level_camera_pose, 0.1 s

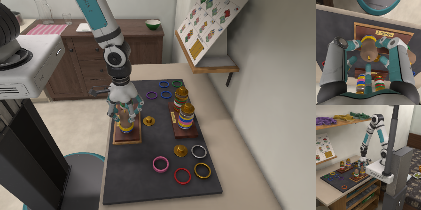R -114 505 508, 0 100 0, 62 0 78, 65, tips 0 -41 147, 38 -13 147, 24 33 147, -24 33 147, -39 -13 147. Base. Camera 1464, 2 67 74, 100 -3 0
R472626377500600500562500578065t500500500i500500500m500500500r500500500l500500500 B500500500

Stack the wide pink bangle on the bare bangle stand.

R476618372500600500562500578065l501500500
